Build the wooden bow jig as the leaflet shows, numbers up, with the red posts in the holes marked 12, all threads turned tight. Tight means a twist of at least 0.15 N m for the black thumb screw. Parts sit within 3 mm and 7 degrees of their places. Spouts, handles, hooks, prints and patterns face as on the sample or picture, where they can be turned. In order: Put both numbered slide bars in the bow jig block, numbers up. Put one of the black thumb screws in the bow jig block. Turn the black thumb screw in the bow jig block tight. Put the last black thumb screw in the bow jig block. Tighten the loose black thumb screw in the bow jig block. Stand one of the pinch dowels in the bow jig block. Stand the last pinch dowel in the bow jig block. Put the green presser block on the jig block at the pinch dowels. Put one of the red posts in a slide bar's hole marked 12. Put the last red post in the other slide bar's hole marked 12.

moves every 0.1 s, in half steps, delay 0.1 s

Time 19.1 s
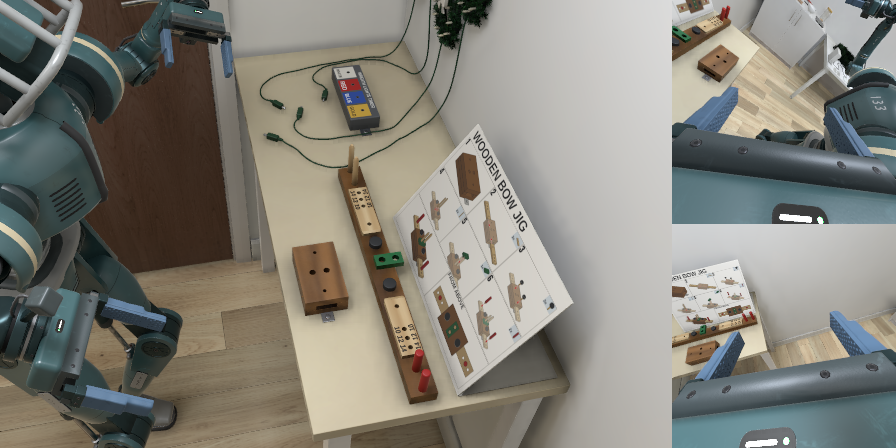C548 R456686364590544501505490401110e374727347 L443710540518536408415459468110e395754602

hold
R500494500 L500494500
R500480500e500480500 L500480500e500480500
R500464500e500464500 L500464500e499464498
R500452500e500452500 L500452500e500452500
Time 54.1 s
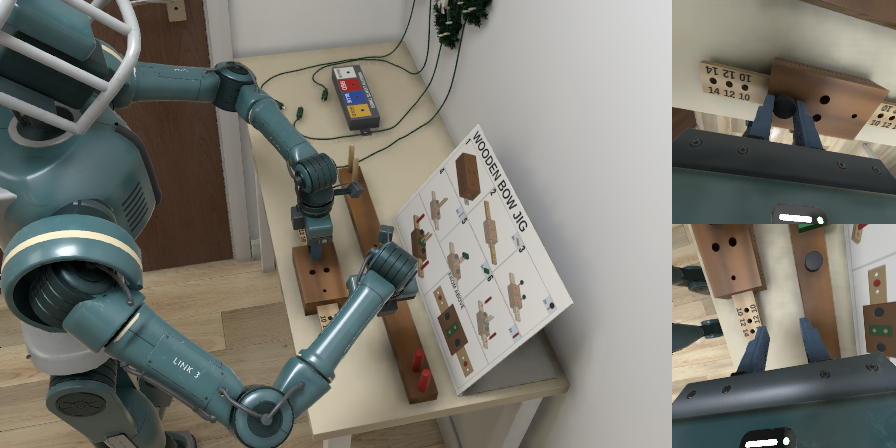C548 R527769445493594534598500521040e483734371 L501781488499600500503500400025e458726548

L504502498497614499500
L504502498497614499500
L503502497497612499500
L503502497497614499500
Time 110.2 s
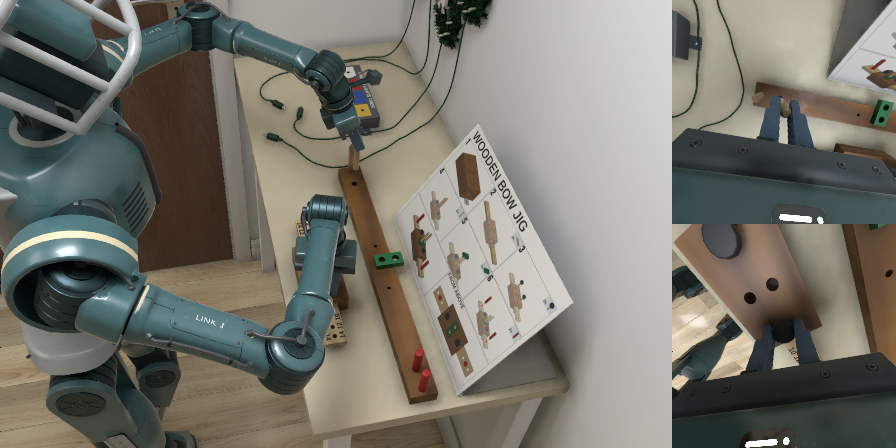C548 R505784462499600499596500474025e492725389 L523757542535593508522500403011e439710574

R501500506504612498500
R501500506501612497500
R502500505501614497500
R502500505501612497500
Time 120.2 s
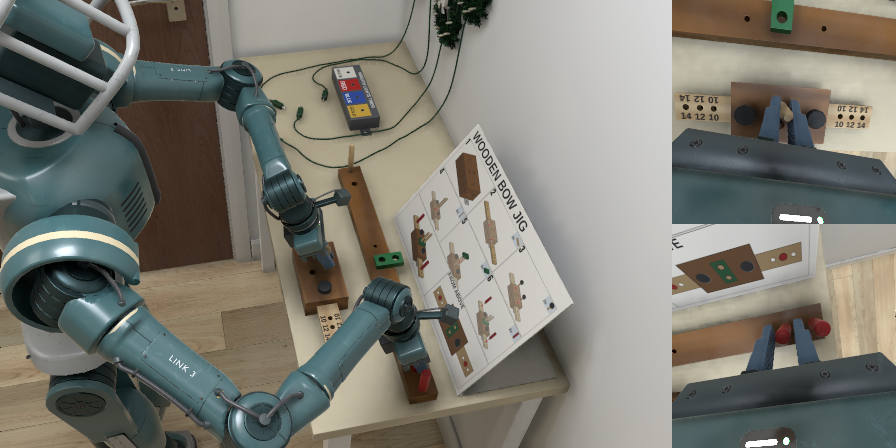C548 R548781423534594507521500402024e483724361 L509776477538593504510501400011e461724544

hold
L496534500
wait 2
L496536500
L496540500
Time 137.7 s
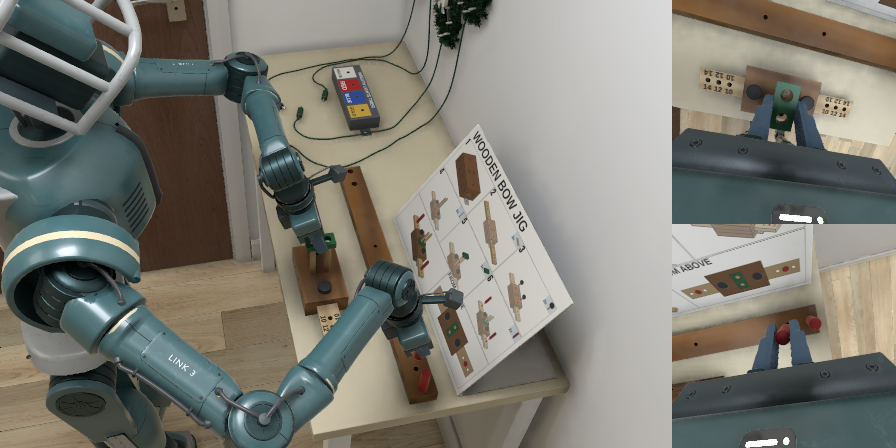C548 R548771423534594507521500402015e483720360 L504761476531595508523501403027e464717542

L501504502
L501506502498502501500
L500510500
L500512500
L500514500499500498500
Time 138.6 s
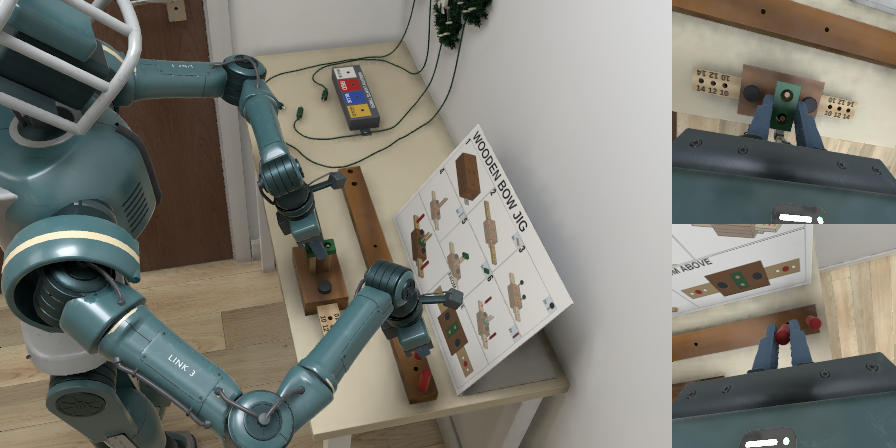C548 R548771423534594507521500402015e483720360 L504769476531595507522500403027e463721543

L499554498
L497548499
L500538500
L500526500
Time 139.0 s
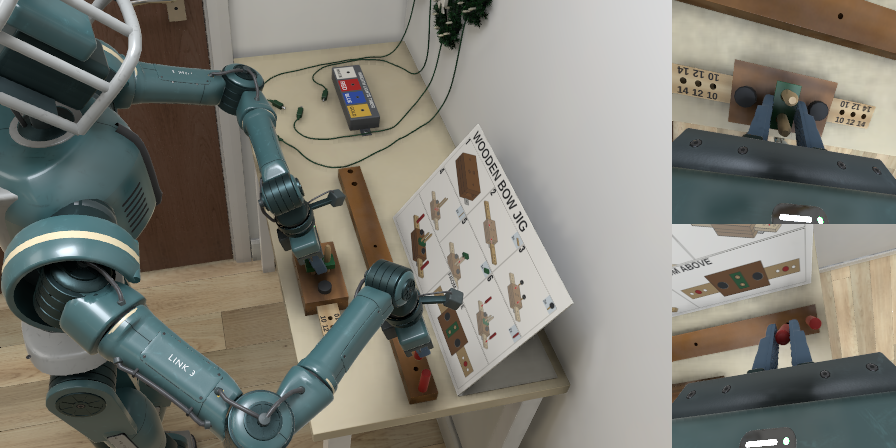C548 R548771423534594507521500402015e483720360 L504778476531595507522500403027e461726542

L500518500
hold
hold
hold
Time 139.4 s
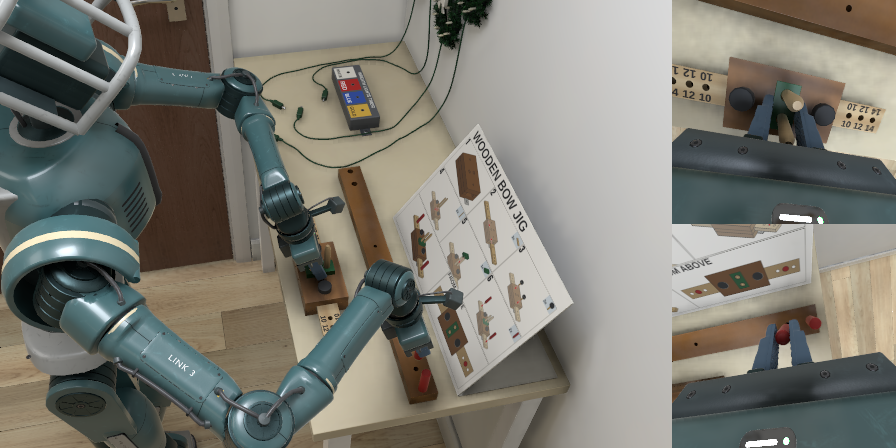C548 R548771423534594507521500402015e483720360 L504781476531595507522500403027e461727542

L500502500500500500510
hold
hold
hold
R495500502 L501492502
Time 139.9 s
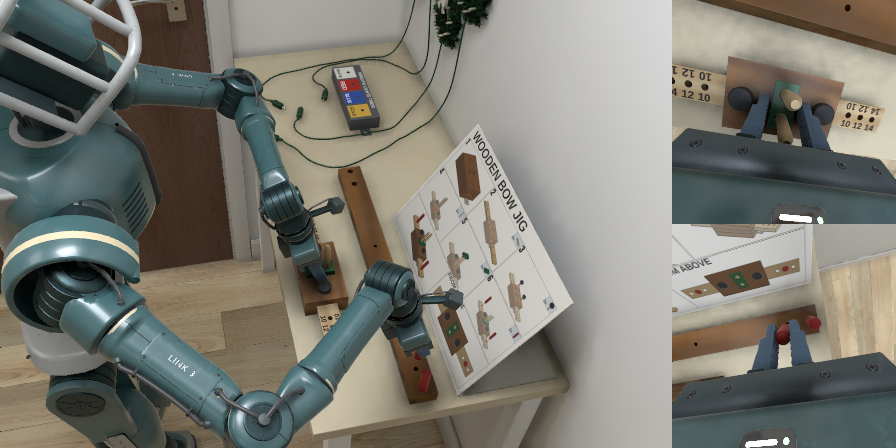C548 R548771423534594507521500402015e483720360 L504781476531595507522500403037e461727542

R483500510500498500500 L501476502
R461502522500496500500 L500452500e511470504
R439504536500494500500 L500430500e513462505
R420504547500492500500 L501416502
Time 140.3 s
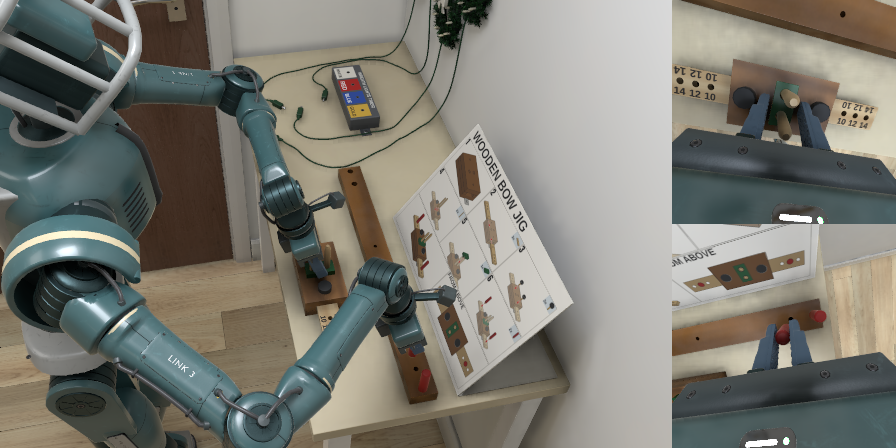C548 R543771426534594508523500403015e482721359 L504774476531595507522500403037e462722543

R411506551500490500500 L501414502
R408506554500490500500 L504424523500500500503
R406504555501490502500 L507446558500502500500
R414508552501490502500 L509470594
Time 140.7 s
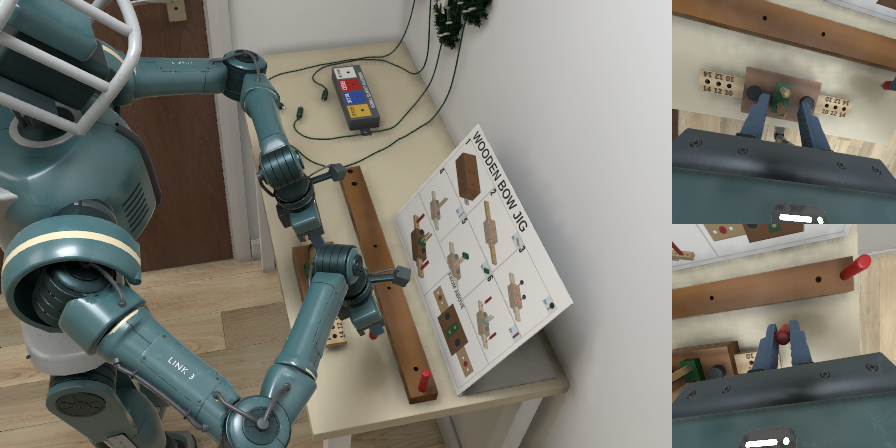C548 R524772437534593510529500404015e482724361 L505757479532595506522499402040e462715548

R429514543500492500500e505514522 L510484614500502500500
R453520528500496500500e503512516 L510492620502504499500
R477526512e500510509 L511494622502504499500
R493524503e497510503 L513496621502504499500
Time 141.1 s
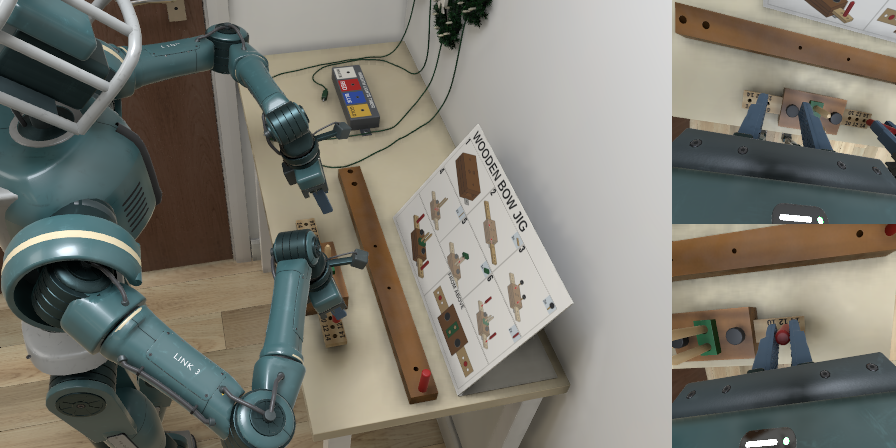C548 R510775445533594512534500406015e483727364 L506754503532594506520500402040e449712566

L514496623500504500500
L512496624500504500500
L510494625
L510494620501502497500
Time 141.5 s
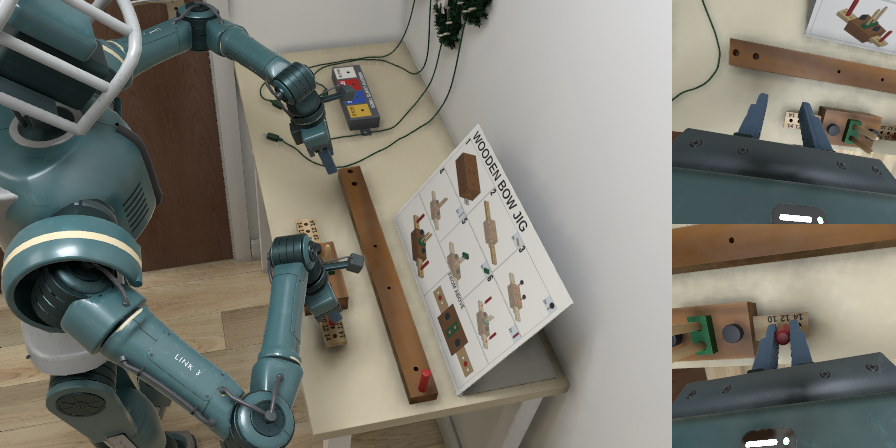C548 R510778445533594512534500406015e482728364 L509753530533594505517499401040e434709578

L512494615501504497500
L510496596
L506498567
L503498536
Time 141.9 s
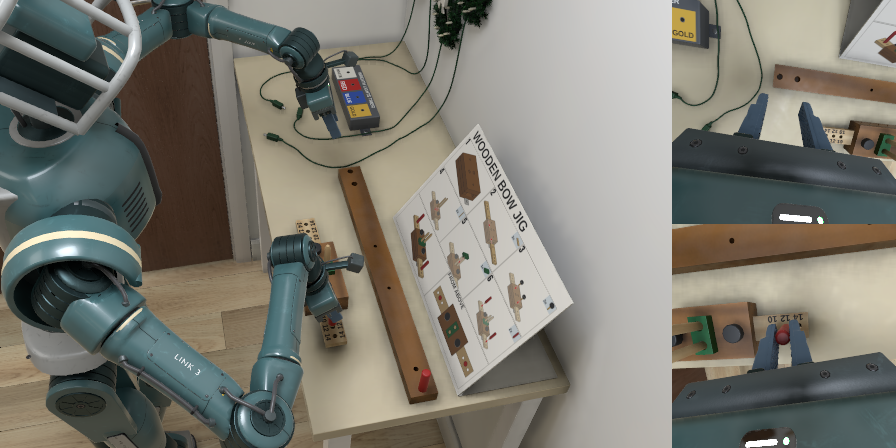C548 R510777445533594512534500406015e482728364 L511752552534594504515499401040e424707582

L500498515
hold
hold
R502504504500498500500
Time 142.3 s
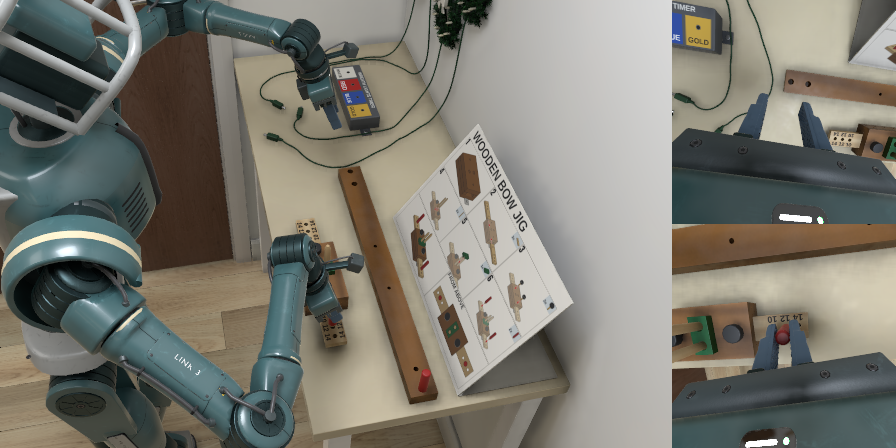C548 R510777445533594512534500406015e482728364 L511751555534594504515499401040e424707583

R502506504
R501510502
R501512502498500501500
R501516502
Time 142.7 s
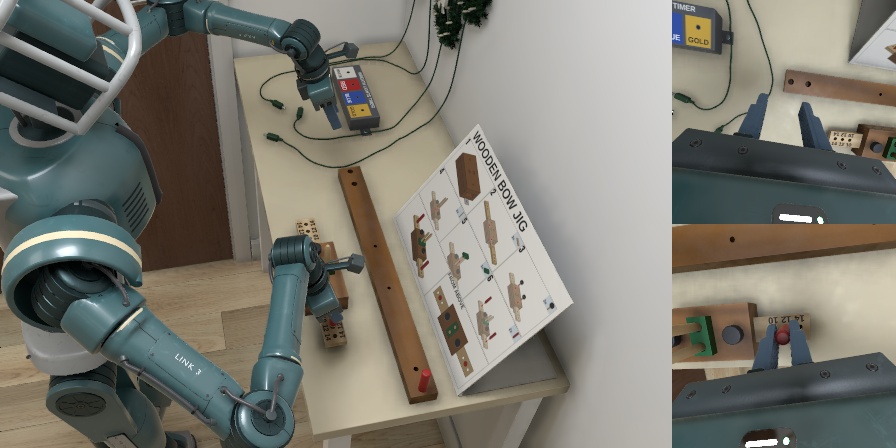C548 R510779445533594512535500406015e482729365 L511751555534594505515499401040e424707583

R500520500
R499524498
R500524500
R500516500
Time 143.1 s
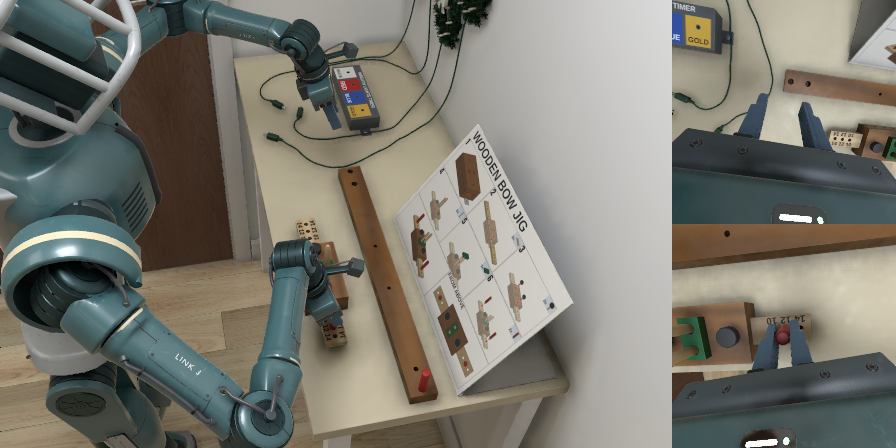C548 R510782445533594512535500406015e482730365 L511751555534594505515499401040e424707583

hold
L503502501
hold
hold
R500516500
R500518500
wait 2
R500512500
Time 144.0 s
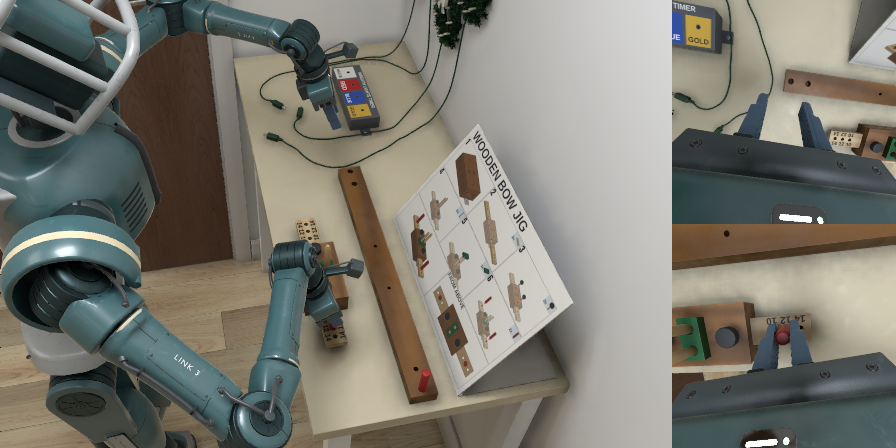C548 R510782445533594512535500406015e482730365 L511751555534594505515499401040e424707583

R500504500
hold
R500504500500500500511
hold
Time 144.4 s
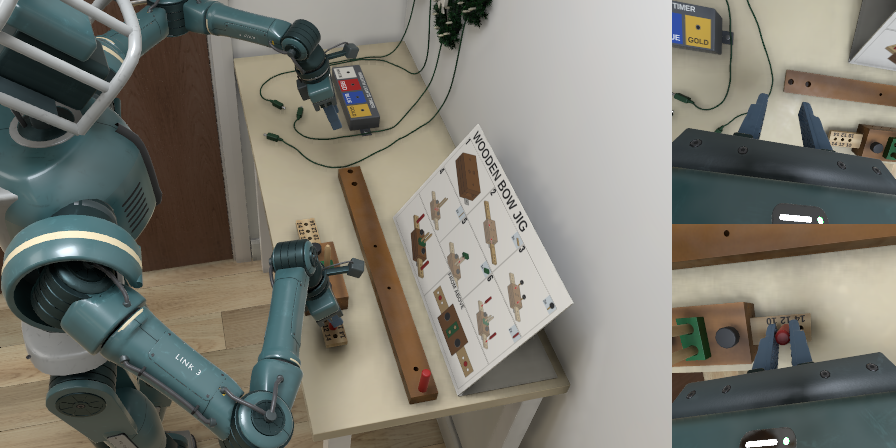C548 R510782445533594512535499406015e482730365 L511751555534594505515499401040e424707583

hold
hold
R500496500
R500484500
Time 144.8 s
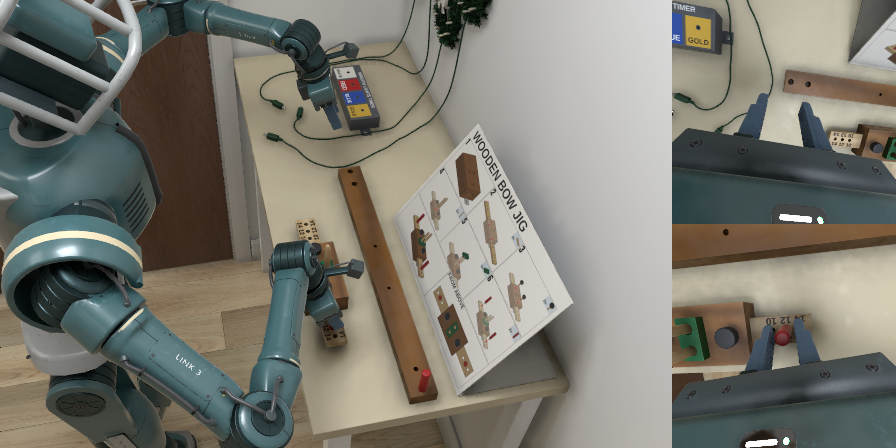C548 R510782445533594512535500406026e482730365 L511751555534594505515499401040e424707583

R502470499
R502448499
R506436493501500502504
R532446475501502502500
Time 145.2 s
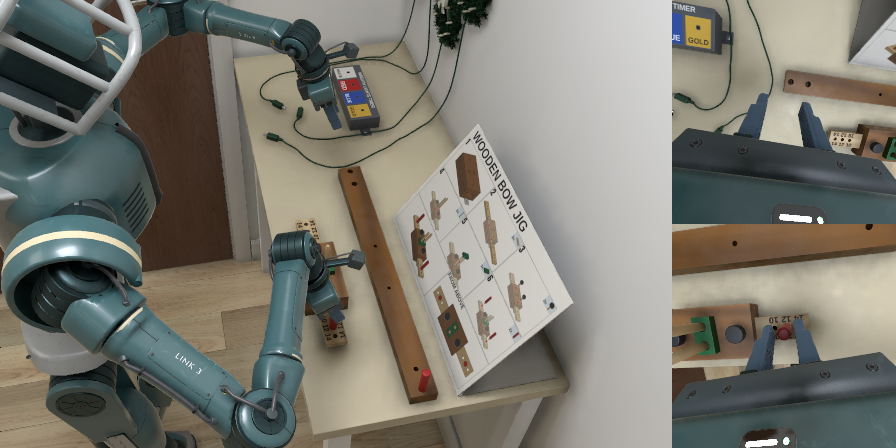C548 R511772445533594512535500406027e483726364 L511751555534594505515499401040e424707583

R559468451500506500500
R577488437500508500500
R586498428500508500500
R590502427500510500500
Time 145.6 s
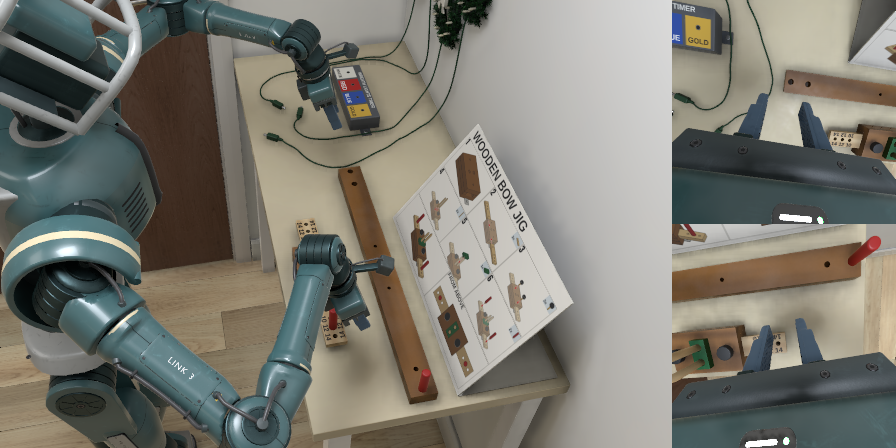C548 R529768431533594510529500404030e481721357 L511751555534594505515499401040e424707583

R590502427500510500500
R584504429500508500500
R580508434499508498500
R559518450499508498500
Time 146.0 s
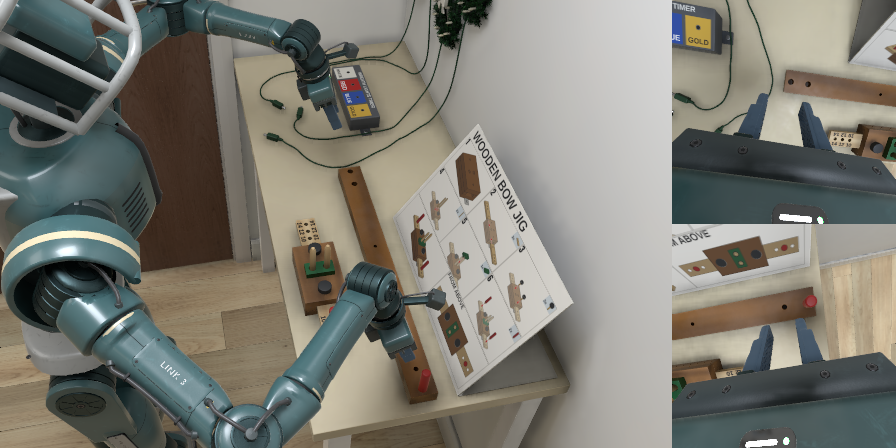C548 R545769418533594508523500403030e480719354 L511751555534594505515499401040e424707583

R540530467e501500502
R521540484500502500500
R510542493
R504540498
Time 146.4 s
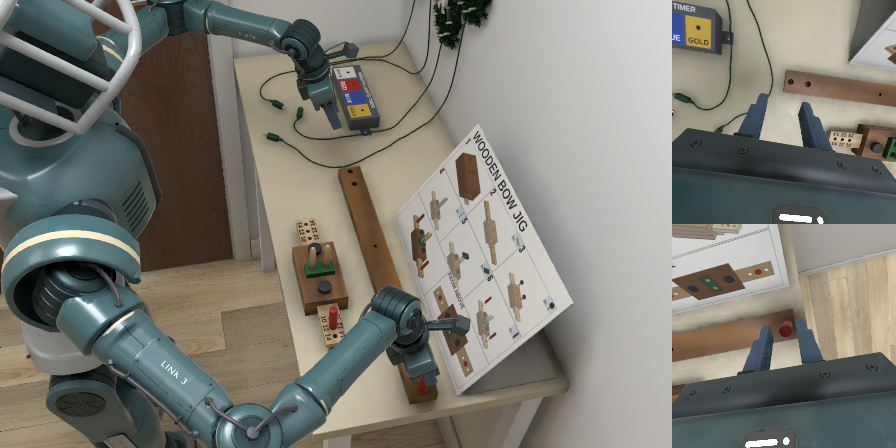C548 R551777413534594508521500402030e480721355 L511751555534594505515499401040e424707583

R502532499
R498520501
hold
hold
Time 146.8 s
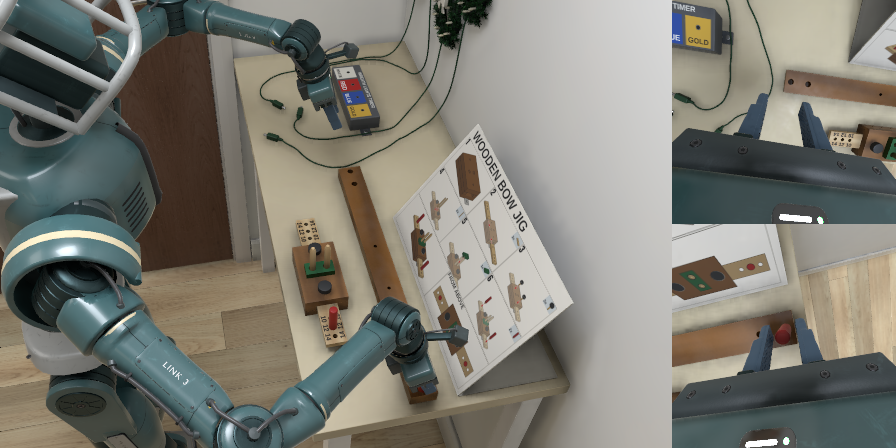C548 R551781413534594507521500402030e480722356 L511751555534594505515499401040e424707583

hold
R500500500500500500492
R500500500500500500470
hold
hold
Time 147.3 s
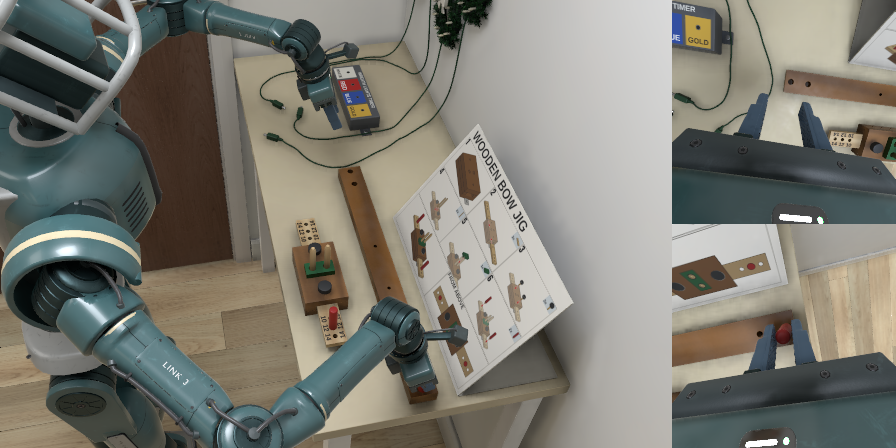C548 R551781413534594507521500402016e480722356 L511751555534594505515499401040e424707583

hold
R500496500
R500484500
R500466500
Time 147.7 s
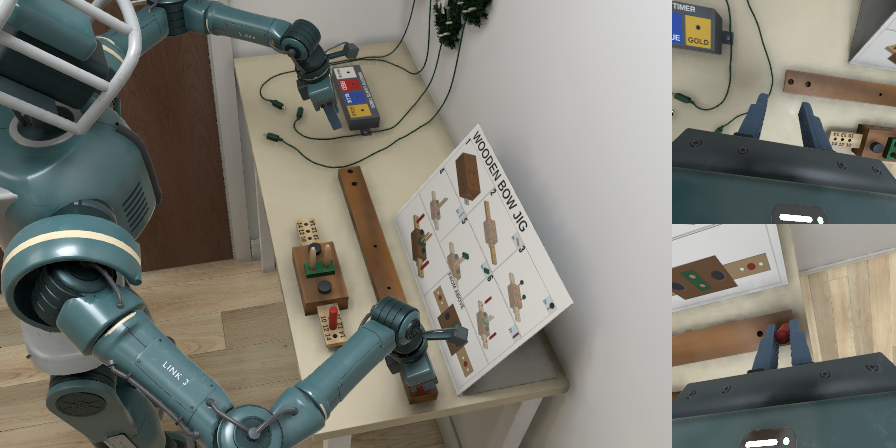C548 R551780413534594507521500402015e480722355 L511751555534594505515499401040e424707583

R495450509
R487444525500498500500
R471458561500494500500
R457482594498490501500
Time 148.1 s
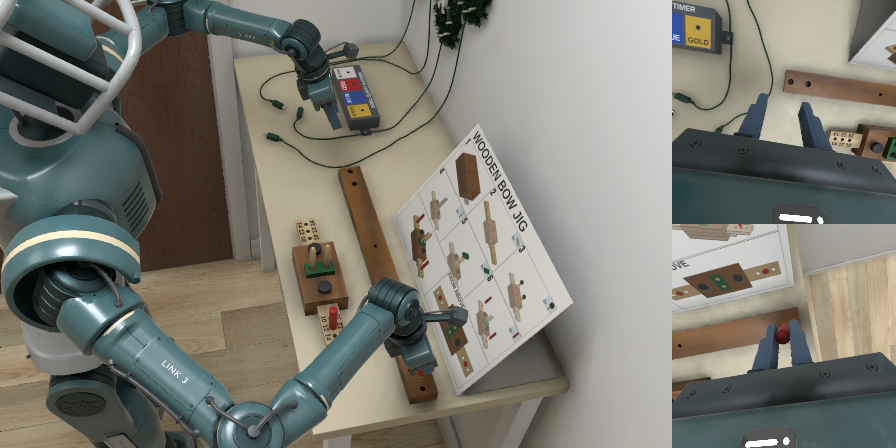C548 R546769422534594508524500403015e481719356 L511751555534594505515499401040e424707583

R451496610498490501500
R448496613500490500500
R445496612501488502500
R447494611501488502500
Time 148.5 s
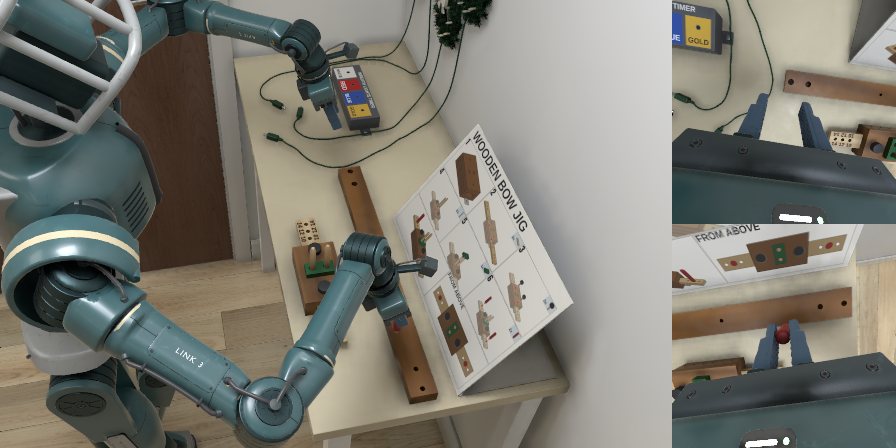C548 R535769446532594511532500405015e487722369 L511751555534594505515499401040e424707583

R449496611500488500500
R451496612502488499500
R455496614502488499500e520502588
R460498617500490500500e517498596
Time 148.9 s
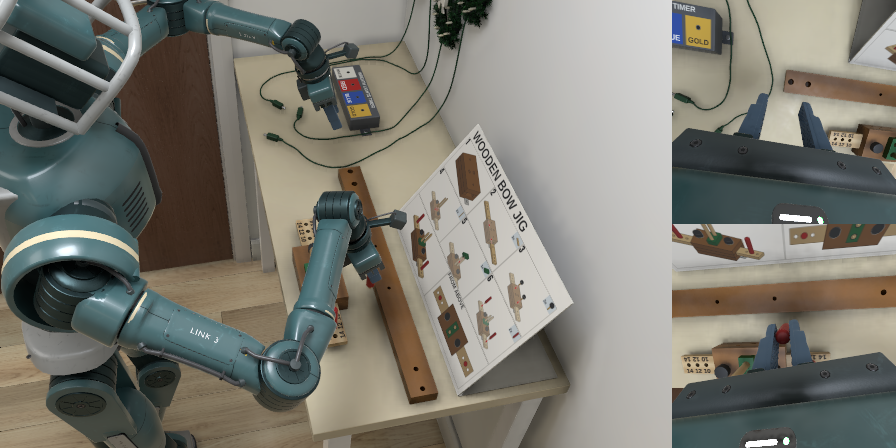C548 R526768467532594513539500408015e492724387 L511751555534594505515499401040e424707583

R463500618501490502500
R462500616503488501500
R448502609502488499500
R431504595499488498500
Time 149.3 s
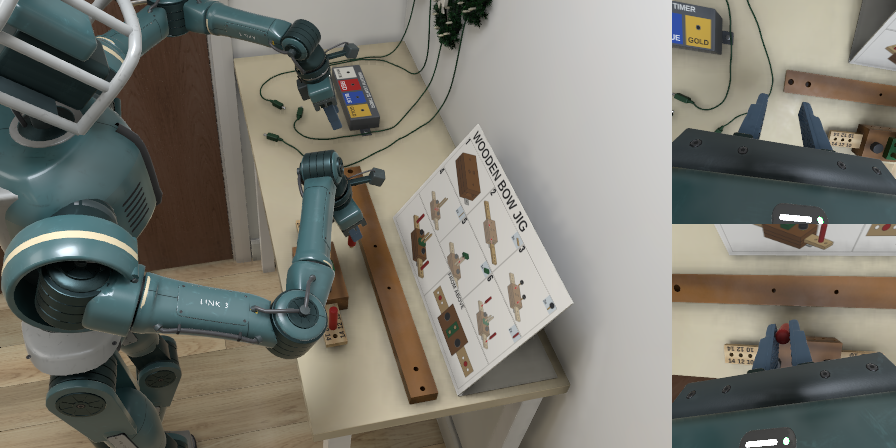C548 R517768491530594516546500411015e493724408 L511751555534594505515499401040e424707583

R415506575499488498500
R407510557502490499500
R429520536503492501500
R455530522
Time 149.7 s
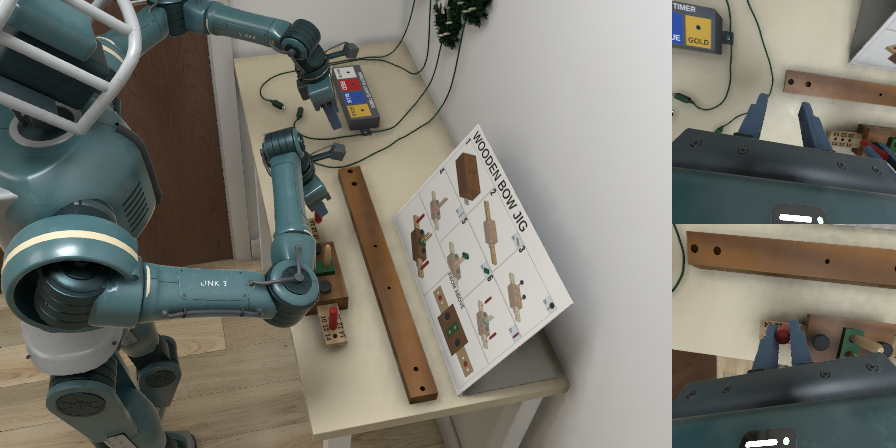C548 R499770504530594519553500415015e489726420 L511751555534594505515499401040e424707583

R480536509
R495534502500500500500
R500520500
hold
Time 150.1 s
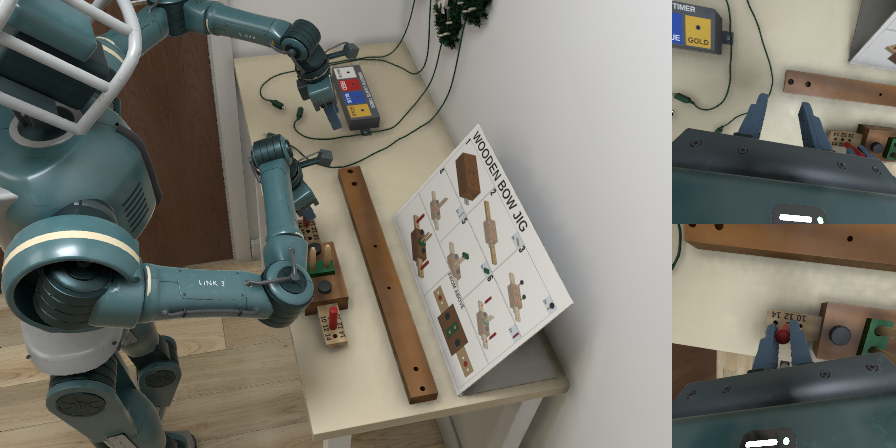C548 R497777505529594519553500415015e488729421 L511751555534594505515499401040e424707583

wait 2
R502502499
R504506498
R506510499
R504510500
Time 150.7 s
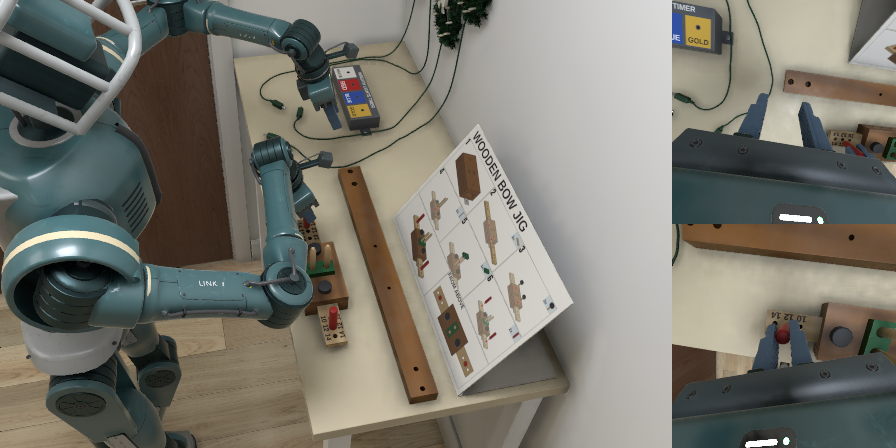C548 R497778505529594519553500415015e488730420 L511751555534594505515499401040e424707583

R502514499
R500518500
R500520500
R500520500
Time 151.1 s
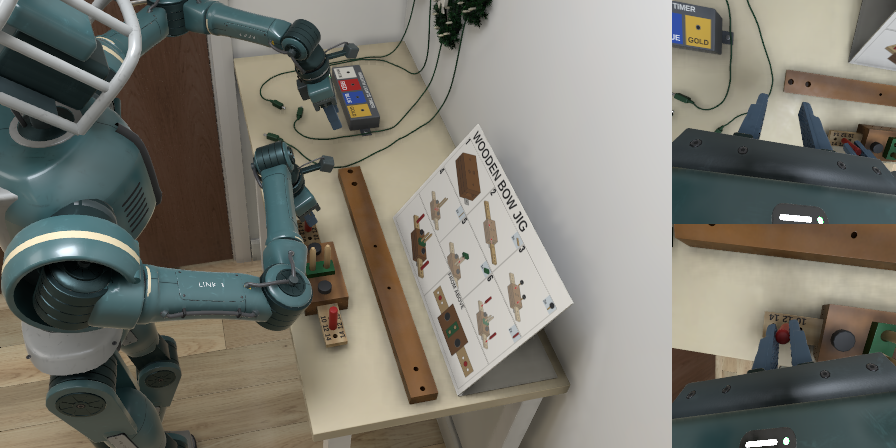C548 R498780505529594519553500415015e487731420 L511751555534594505515499401040e424707583

hold
hold
R500514500
R500516500
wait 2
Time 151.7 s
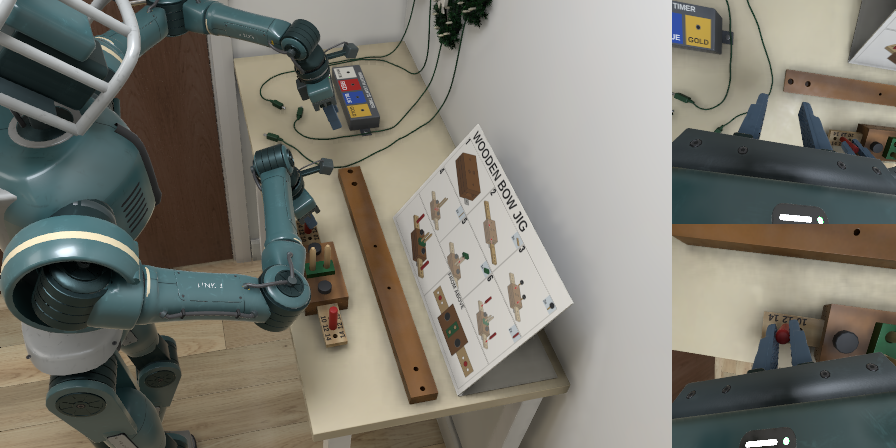C548 R497782505530593519553500416015e487731420 L511751555534594505515499401040e424707583

R502510499
R502504499
R500502500
R500502500500500500511
hold
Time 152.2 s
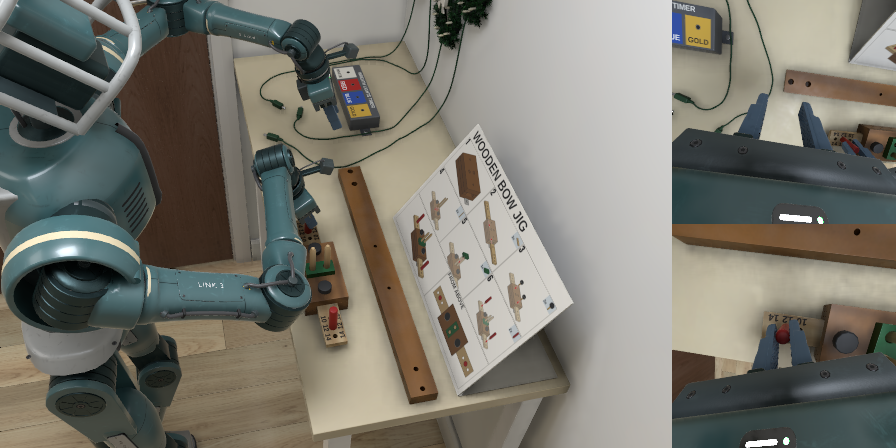C548 R498782505529594519553500415015e487731420 L511751555534594505515499401040e424707583

hold
hold
R500498500
R499486498
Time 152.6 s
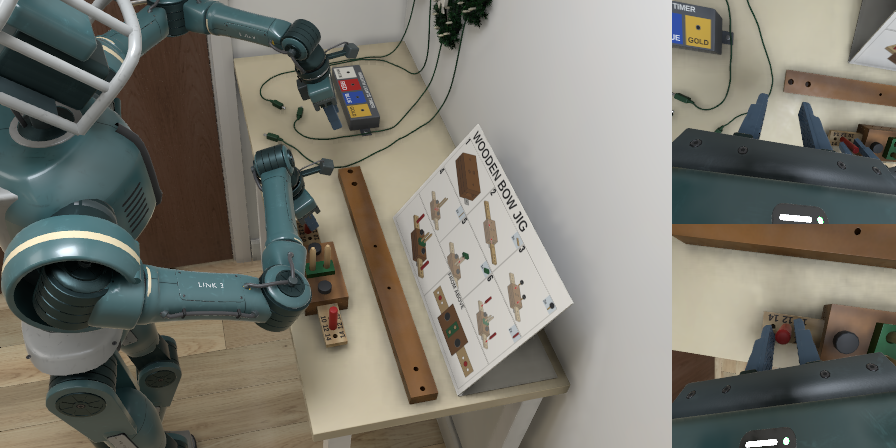C548 R497782505530594519554500416026e487731420 L511751555534594505515499401040e424707583

R500470500
R500448500
R497432497
R488426488
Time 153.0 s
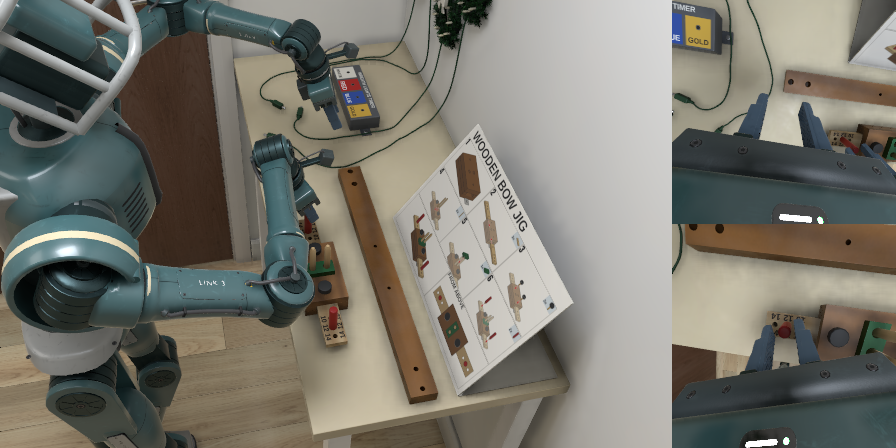C548 R497772505530594519554500416026e489727420 L511751555534594505515499401040e424707583

R477426478
R466430469
R460436465
R470452472
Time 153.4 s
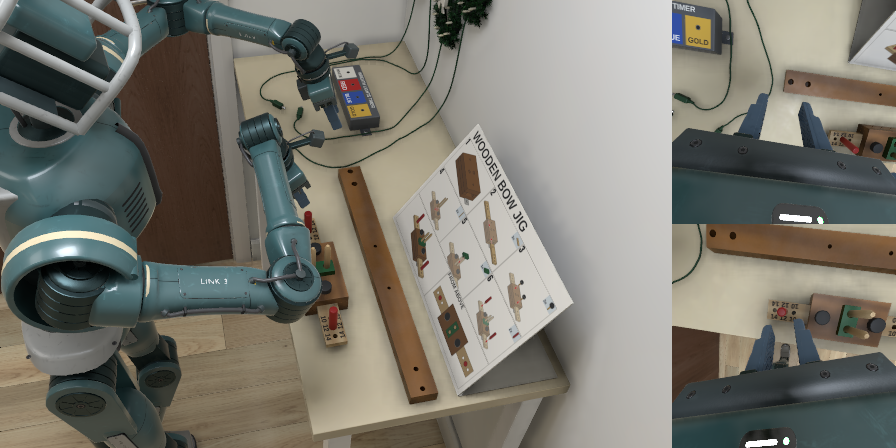C548 R491757499530594519554500416026e492722418 L511751555534594504515499401040e424707583

R481470482e507482492
R490486492e505484498
hold
hold
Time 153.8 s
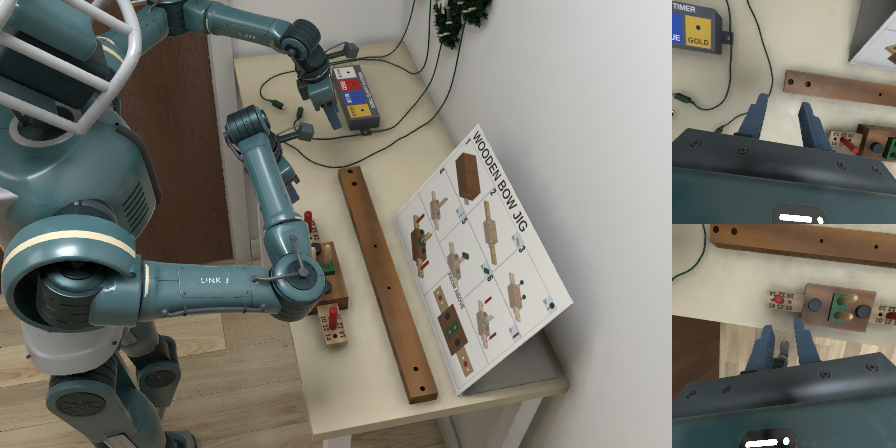C548 R488752497530594519553500415026e493719417 L511751555534594505515499401040e424707583

hold
hold
hold
hold
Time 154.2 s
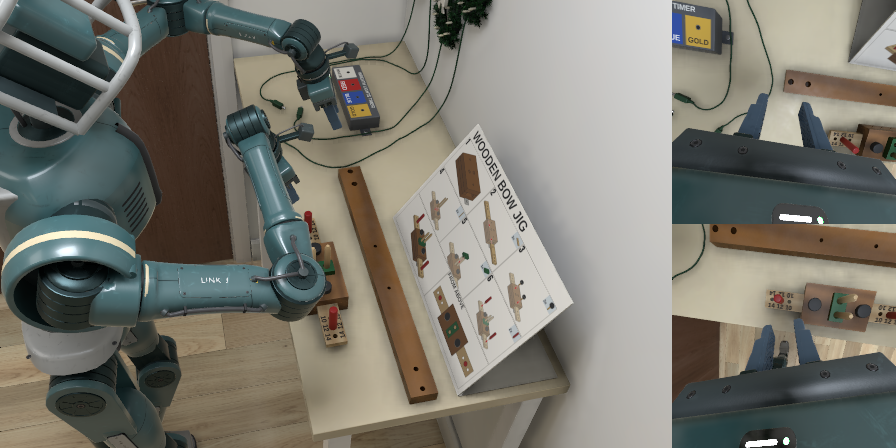C548 R488752497529594519553500415026e493719417 L511751555534594505515499401040e424707583

hold
hold
hold
hold
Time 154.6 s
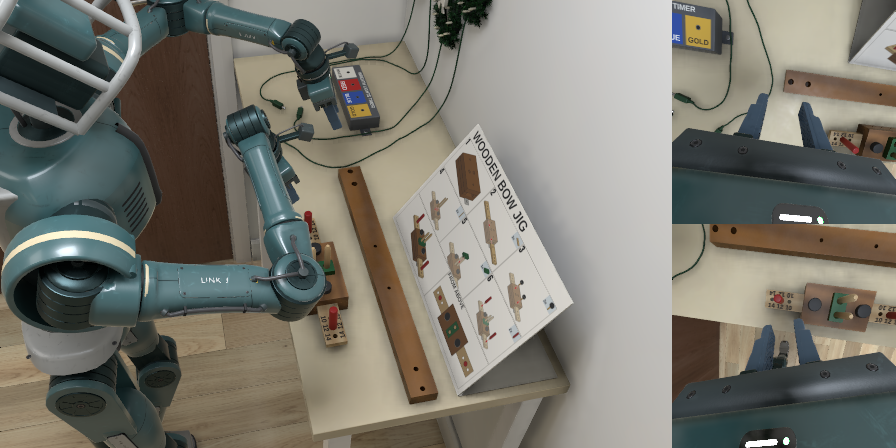C548 R488752497529594519553500415026e493719417 L511751555534594505515499401040e424707583

done
